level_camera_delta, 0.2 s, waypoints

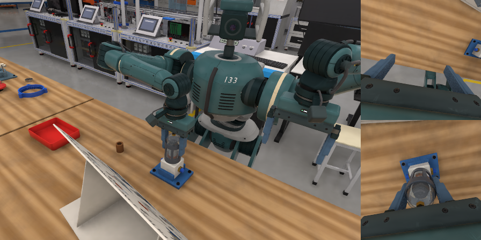R 4 450 571, 0 100 -1, -83 0 55, 53. L 278 316 423, 0 100 0, -83 0 56, 110. Base. Camera 560, 3 52 85, 100 -6 0

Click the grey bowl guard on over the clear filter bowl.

R500500501500500500521 L500500500 B500500500
